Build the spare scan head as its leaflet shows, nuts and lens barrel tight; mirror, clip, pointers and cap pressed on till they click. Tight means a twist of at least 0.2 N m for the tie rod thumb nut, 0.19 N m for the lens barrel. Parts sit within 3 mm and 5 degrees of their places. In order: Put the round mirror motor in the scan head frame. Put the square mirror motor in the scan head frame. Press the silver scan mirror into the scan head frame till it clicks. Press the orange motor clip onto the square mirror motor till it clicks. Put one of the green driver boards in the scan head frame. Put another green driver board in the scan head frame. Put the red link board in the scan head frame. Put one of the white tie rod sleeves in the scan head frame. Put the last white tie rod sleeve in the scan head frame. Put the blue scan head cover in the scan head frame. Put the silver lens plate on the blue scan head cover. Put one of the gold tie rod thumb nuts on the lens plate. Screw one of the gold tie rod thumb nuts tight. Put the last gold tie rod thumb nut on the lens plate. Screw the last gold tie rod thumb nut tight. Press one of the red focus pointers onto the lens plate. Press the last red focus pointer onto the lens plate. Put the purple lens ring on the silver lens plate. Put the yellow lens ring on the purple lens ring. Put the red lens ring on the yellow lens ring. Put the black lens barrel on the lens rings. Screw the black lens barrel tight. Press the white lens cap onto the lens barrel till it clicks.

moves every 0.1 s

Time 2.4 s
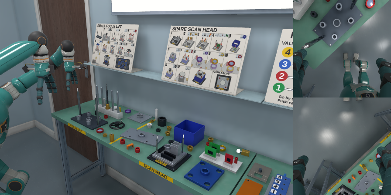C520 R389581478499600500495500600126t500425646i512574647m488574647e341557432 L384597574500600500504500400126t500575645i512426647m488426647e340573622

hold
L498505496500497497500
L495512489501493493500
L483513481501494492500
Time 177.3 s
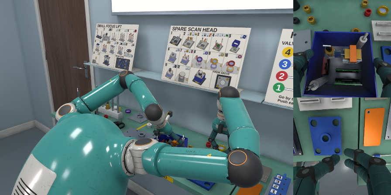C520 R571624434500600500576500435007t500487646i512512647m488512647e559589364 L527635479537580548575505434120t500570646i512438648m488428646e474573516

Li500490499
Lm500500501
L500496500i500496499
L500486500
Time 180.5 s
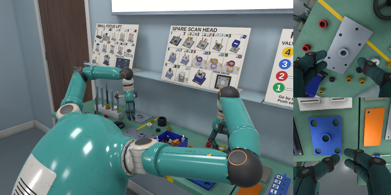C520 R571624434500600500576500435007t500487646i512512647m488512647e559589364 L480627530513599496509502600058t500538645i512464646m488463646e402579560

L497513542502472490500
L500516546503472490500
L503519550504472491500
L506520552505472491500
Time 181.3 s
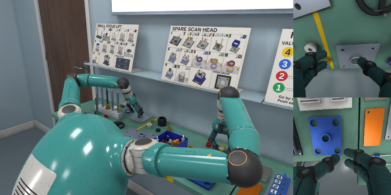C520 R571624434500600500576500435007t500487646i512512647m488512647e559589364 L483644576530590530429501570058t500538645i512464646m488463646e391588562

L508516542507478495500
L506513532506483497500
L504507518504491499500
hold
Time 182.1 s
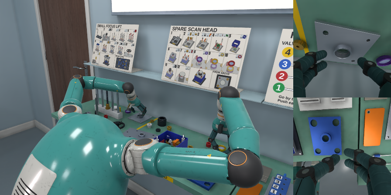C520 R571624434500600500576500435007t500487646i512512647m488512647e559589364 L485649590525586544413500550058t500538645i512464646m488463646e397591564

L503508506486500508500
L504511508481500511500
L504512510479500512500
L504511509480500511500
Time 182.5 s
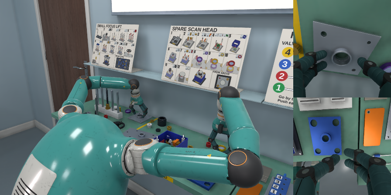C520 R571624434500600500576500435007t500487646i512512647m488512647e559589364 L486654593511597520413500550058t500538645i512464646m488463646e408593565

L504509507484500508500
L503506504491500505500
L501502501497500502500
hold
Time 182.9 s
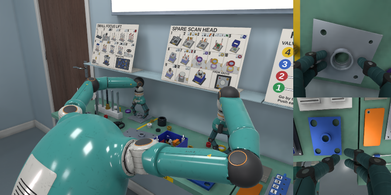C520 R571624434500600500576500435007t500487646i512512647m488512647e559589364 L487656594503600504414500550058t500538645i512464646m488463646e416595566

hold
Li500499500
L500501500
L500502501
L500503501i500499501
L500500500i500499501
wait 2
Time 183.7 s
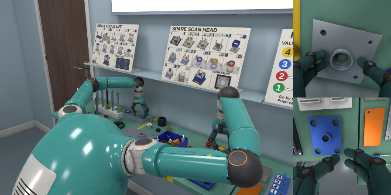C520 R571624434500600500576500435007t500487646i512512647m488512647e559589364 L487656594503600505414500550058t500538645i512463647m488463646e416595566

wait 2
Li500498500
Lt500495500i500504500m500505500
Li500505500
Lt500495500
Lt500495500i500505500m500505500
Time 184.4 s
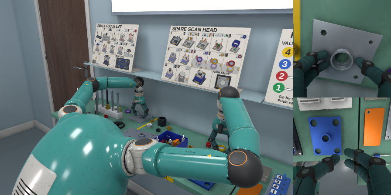C520 R571624434500600500576500435007t500487646i512512647m488512647e559589364 L487656594503600505414500550050t500534645i512466647m488467646e416595566

Lt500495500i500505500m500505500
Lt500495500i500505500
Lt500495500i500505500m500505500
Lt500498500i500505500m500504500
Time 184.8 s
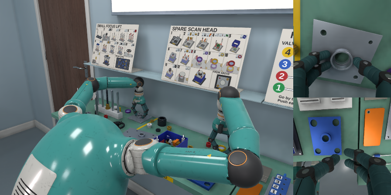C520 R571624434500600500576500435007t500487646i512512647m488512647e559589364 L487656594503600505414500550041t500529646i512470647m488472646e416595566

Lt500501500i500505500m500504500
Li500505500m500499500
Li500505500m500499500
Lt500499500i500501500m500501500
Lt500489497i500507498m500508498
Lt500480494i500514496m500516496
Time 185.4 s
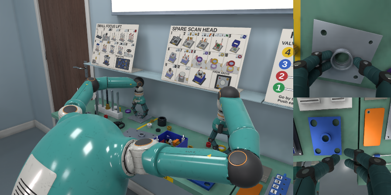C520 R571624434500600500576500435007t500487646i512512647m488512647e559589364 L487656594503600505414500550038t500529645i512474647m488473647e416595566

Lt500475491i500520494m500520494
Li500519494
Lt500476491i500520494m500520494
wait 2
L497496496502502499500
L494492490505504497500
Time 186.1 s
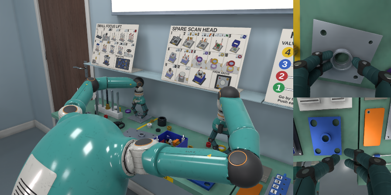C520 R571624434500600500576500435007t500487646i512512647m488512647e559589364 L487656594503600505414500551035t500527645i512475646m488475646e415595566

L490490482510508493500
L486490473513512491500
L486490466513517490500
L490489464510521490500
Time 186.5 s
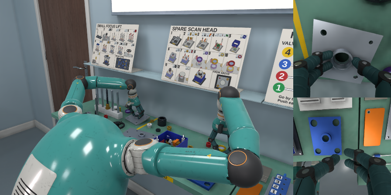C520 R571624434500600500576500435007t500487646i512512647m488512647e559589364 L482652584518596521424500565035t500527645i512475646m488475646e398592565

L497487466506522493500
L504487470502522498500
L509486474499523500500
L510486474498524501500
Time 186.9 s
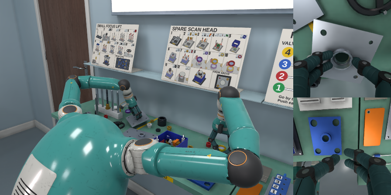C520 R571624434500600500576500435007t500487646i512512647m488512647e559589364 L483647571530594518450500586035t500527645i512475646m488475646e391591563

L511483471499526502500e508493500
L513482469499528502500e512491500
L514481468499529502500
L513482468500529502500
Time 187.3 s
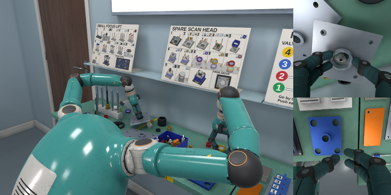C520 R571624434500600500576500435007t500487646i512512647m488512647e559589364 L488640557531595504488500599035t500527645i512475646m488475646e396588563

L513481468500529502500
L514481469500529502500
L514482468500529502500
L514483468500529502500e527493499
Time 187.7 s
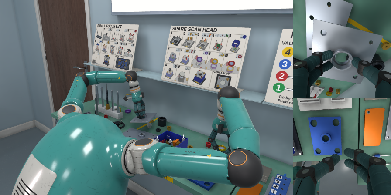C520 R571624434500600500576500435007t500487646i512512647m488512647e559589364 L494632543527596491531500595035t500527645i512475646m488475646e406586564

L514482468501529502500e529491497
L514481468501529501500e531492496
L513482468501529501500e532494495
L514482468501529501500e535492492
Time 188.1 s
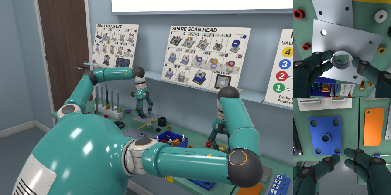C520 R571624434500600500576500435007t500487646i512512647m488512647e559589364 L499625529519597482569500573035t500527645i512475646m488475646e419583562

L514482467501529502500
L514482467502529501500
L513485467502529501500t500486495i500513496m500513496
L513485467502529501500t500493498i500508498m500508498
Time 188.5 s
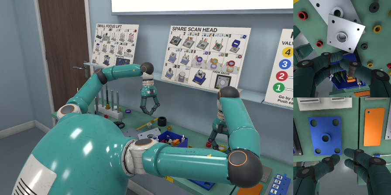C520 R571624434500600500576500435007t500487646i512512647m488512647e559589364 L505617515508597479593500537000t500504637i512494641m488494641e435580556

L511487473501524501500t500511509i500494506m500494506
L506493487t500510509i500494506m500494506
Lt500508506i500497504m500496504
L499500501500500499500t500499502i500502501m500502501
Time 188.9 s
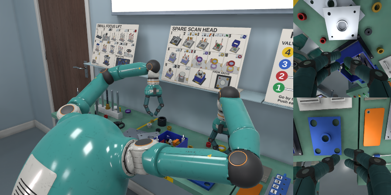C520 R571624434500600500576500435007t500487646i512512647m488512647e559589364 L508614508503598479599501516006t500512645i512490646m488489646e443578552

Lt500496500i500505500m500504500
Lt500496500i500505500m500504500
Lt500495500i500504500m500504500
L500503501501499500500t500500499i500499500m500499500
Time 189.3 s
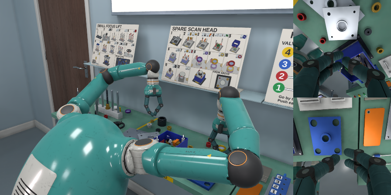C520 R571624434500600500576500435007t500487646i512512647m488512647e559589364 L508614508503598479599500516000t500508645i512495647m488494646e443578552

L499513502504497501500t500510501i500489501m500489501
L498524504507494502500t500523501i500480501m500476501
L497535507510491502500t500524501i500478500
L497542508513489503500t500521499i500479499m500479499
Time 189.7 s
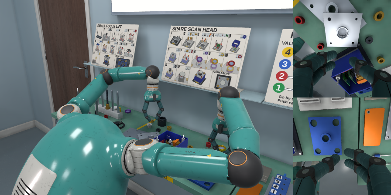C520 R571624434500600500576500435007t500487646i512512647m488512647e559589364 L507623510503599489597500524031t500526646i512479647m488476648e443580553

L497545508514488504500i500484499m500487499
L497542508513489504500
L497535507510491503500
L498525505507494502500t500501500
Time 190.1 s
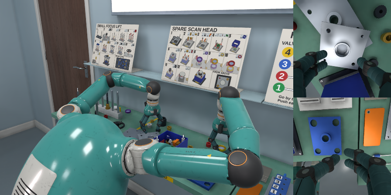C520 R571624434500600500576500435007t500487646i512512647m488512647e559589364 L506641513498600507592500539057t500537645i512464647m488463647e447583552

L499512502504497501500
hold
L500500500
hold
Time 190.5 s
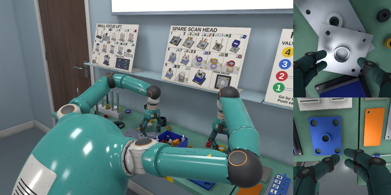C520 R571624434500600500576500435007t500487646i512512647m488512647e559589364 L505644514497599510591499542058t500538645i512463646m488463647e448584552

L500503500
L501513500
L501521500e503507501
L500520500
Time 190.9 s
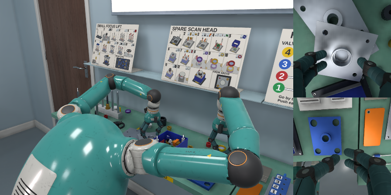C520 R571624434500600500576500435007t500487646i512512647m488512647e559589364 L506650514496599510591499542058t500538645i512463646m488463647e449586552

L500513500
L500507500
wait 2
Lt500495500i500505500m500505500
hold
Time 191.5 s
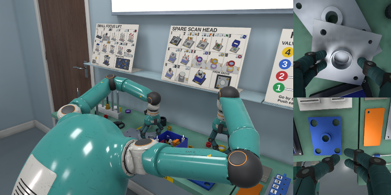C520 R571624434500600500576500435007t500487646i512512647m488512647e559589364 L506653514496599510591499542057t500537645i512463646m488463646e449587553

hold
Lt500495500i500505500m500505500
Lt500495500i500505500m500505500
Lm500505500
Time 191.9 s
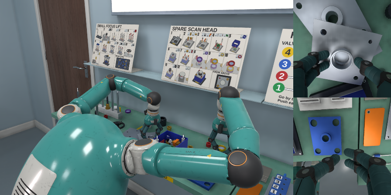C520 R571624434500600500576500435007t500487646i512512647m488512647e559589364 L506653514496599510591499542046t500531645i512468646m488468646e449587553

Lt500495500i500505500m500505500
Lt500495500i500505500m500505500
Li500505500m500505500
Lt500501500i500505500m500505500
Lt500498500i500502500m500501500
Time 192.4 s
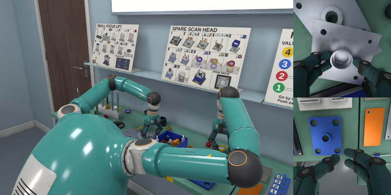C520 R571624434500600500576500435007t500487646i512512647m488512647e559589364 L506652514497599510591499542039t500529646i512473647m488473647e449587553

Lt500487496i500508498m500508498
Lt500478493i500514496m500514496
Lt500474490i500518494m500518494
Li500518494
Li500519494m500519494
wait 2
L499494501500501501500
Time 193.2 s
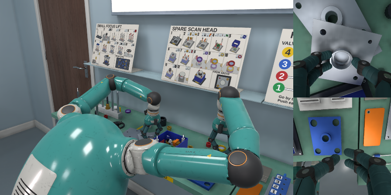C520 R571624434500600500576500435007t500487646i512512647m488512647e559589364 L506653514496599510591499542035t500526645i512474646m488474646e449587553

L499485501499503500500
L498473501498508499500
L496463502497514499500
L496456502496517499500
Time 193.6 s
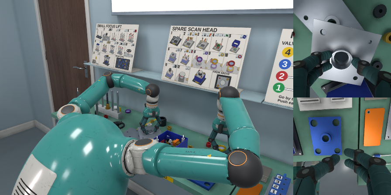C520 R571624434500600500576500435007t500487646i512512647m488512647e559589364 L504640515498600507596499527035t500526645i512474646m488474646e446584553

L496454502496519500500
L499454498496521500500
L504457491496522500500e502485492
L513467480496522501500e516487485
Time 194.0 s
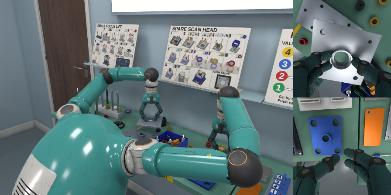C520 R571624434500600500576500435007t500487646i512512647m488512647e559589364 L504624514500600502600500500035t500526645i512474646m488474646e443578552

L521479470498521501500
L525490465499519501500
L526497463500517500500
L527500463500515500500
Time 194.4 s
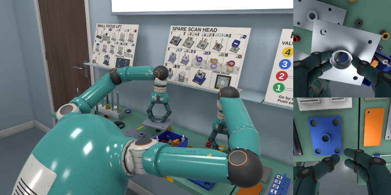C520 R571624434500600500576500435007t500487646i512512647m488512647e559589364 L514618499498600500596502472035t500526645i512474646m488474646e456576542

L527501463500514499500
L526501465500513499500
L524502468500512500500
L517507477500509500500
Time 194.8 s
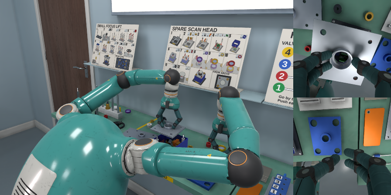C520 R571624434500600500576500435007t500487646i512512647m488512647e559589364 L526619483498600500587502452035t500526645i512474646m488474646e469576528

L510512486500506499500
L504509495
hold
L500499500
hold
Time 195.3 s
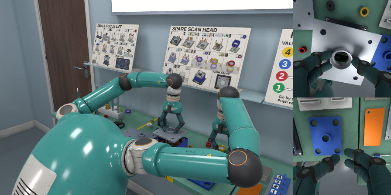C520 R571624434500600500576500435007t500487646i512512647m488512647e559589364 L528622481499600500586501449035t500526645i512474646m488474646e472578526

hold
L499501500
L499503501499500499500
L500505501
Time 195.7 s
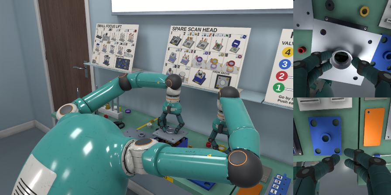C520 R571624434500600500576500435007t500487646i512512647m488512647e559589364 L528624481500600500586500449035t500526645i512474646m488474646e471579526

L500505501
L500505500
L500504500
L500504500
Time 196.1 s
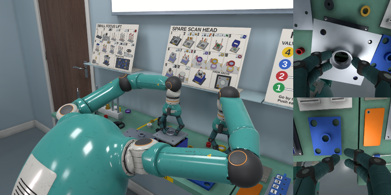C520 R571624434500600500576500435007t500487646i512512647m488512647e559589364 L528626481500600500586500449035t500526645i512474646m488474646e471580527

L500504500
L500504500
L499505500
L499505500
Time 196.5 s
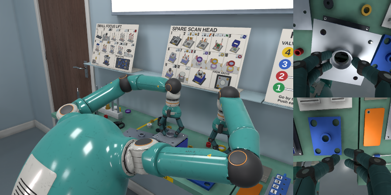C520 R571624434500600500576500435007t500487646i512512647m488512647e559589364 L528628481500600500586500449035t500526645i512474646m488474646e472581528

L500504500
L500504500
L500505499
L500503500
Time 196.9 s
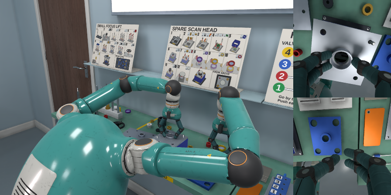C520 R571624434500600500576500435007t500487646i512512647m488512647e559589364 L528630481500600500586500449035t500526645i512474646m488474646e472582528

L500499500
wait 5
L500500500t500482494i500515496m500514496
Lt500494498i500505499m500505499
Lt500501500i500499500m500499500
Lt500502500i500498500m500498500
Lt500503500i500497500m500497500
Lt500503500i500496500m500496500
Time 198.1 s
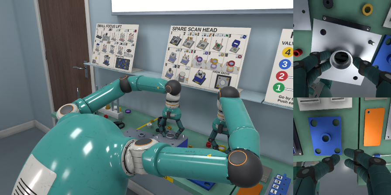C520 R571624434500600500576500435007t500487646i512512647m488512647e559589364 L528630481500600500586500449041t500529645i512471646m488471646e472582528

Lt500503500
hold
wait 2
L500498500
L499488502501498500500
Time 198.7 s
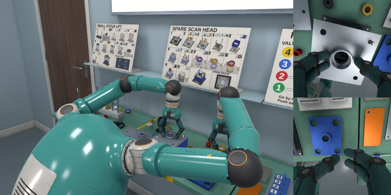C520 R571624434500600500576500435007t500487646i512512647m488512647e559589364 L528630481500600500586500449046t500531645i512468646m488469646e472582528

L497478506501496500500t500501500
L490482518503488499500
L483491532505479498500t500501500m500499500
L479496541506474499500
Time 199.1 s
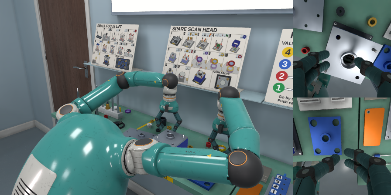C520 R571624434500600500576500435007t500487646i512512647m488512647e559589364 L524623488501600504593500464047t500532645i512468646m488469646e467577532

L477497544507472500500t500501500
L477498544508471500500
L477498544508471501500
L477497545508471502500
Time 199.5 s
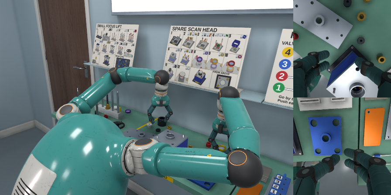C520 R571624434500600500576500435007t500487646i512512647m488512647e559589364 L514622508498599515600502507048t500533645i512468646m488468646e455574541

L478497545507470502500
L478497544507470503500
L478497545507471504500e481495509
L478497546506471505500e482496508
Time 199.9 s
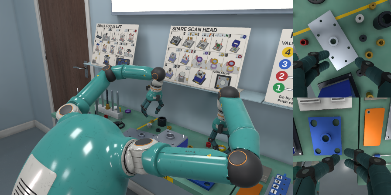C520 R571624434500600500576500435007t500487646i512512647m488512647e559589364 L504621527485597521587503549048t500533645i512468646m488468646e446572547

L478499547506471504500
L478505550505474498500
L479513554506479491500
L482522554507486482500
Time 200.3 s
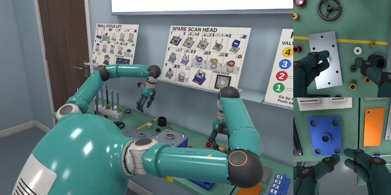C520 R571624434500600500576500435007t500487646i512512647m488512647e559589364 L495623549480596521562496578048t500533645i512468646m488468646e435574554

L486528550508493476500
L490535547508496476500
L495540544506496480500
L501546540502495489500e480521509
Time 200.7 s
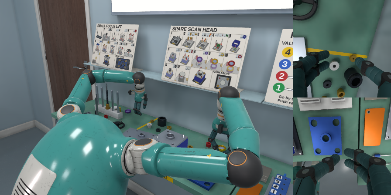C520 R571624434500600500576500435007t500487646i512512647m488512647e559589364 L491638570510595530548469582048t500533645i512468646m488468646e412584563

L506547534499495498500
L512539525495496503500
L515529516492497505500
L511515508494499504500
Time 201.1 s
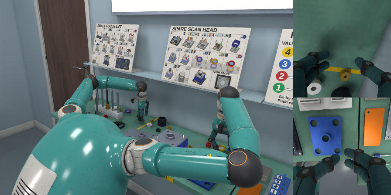C520 R571624434500600500576500435007t500487646i512512647m488512647e559589364 L495653581507596526543474586048t500533645i512468646m488468646e418591565

hold
hold
hold
L508502501497499500500
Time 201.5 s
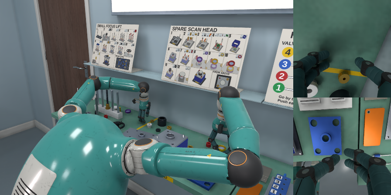C520 R571624434500600500576500435007t500487646i512512647m488512647e559589364 L496656582505597522544478587048t500533645i512468646m488468646e420592565

L517503501492499501500
L523502500489500502500
L524499498489500502500
L522497496490500502500
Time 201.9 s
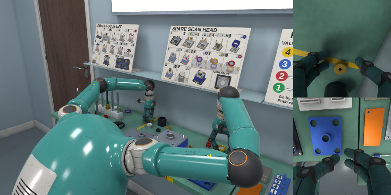C520 R571624434500600500576500435007t500487646i512512647m488512647e559589364 L504657582502599510543490590048t500533645i512468646m488468646e431595563

L517497496492500501500
L510498498495500500500
hold
hold
